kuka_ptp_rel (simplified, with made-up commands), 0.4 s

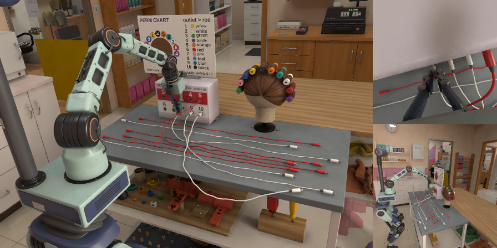R joints -20 52 -30 75 33 46 -17, 703 29 71, 25 0 -97, 0 -100 0, 12. Torso joints 317. Base. Camera -585 -711 702, 79 43 -43, 45 -89 -8

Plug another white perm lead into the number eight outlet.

PTP_REL {A1 0.80, A2 1.04, A3 0.32, A4 -2.13, A5 0.08, A6 0.49, A7 0.04}
GRIP(6.6)
SET_base({forward -0.4, left 0.0, turn_left 0.00})
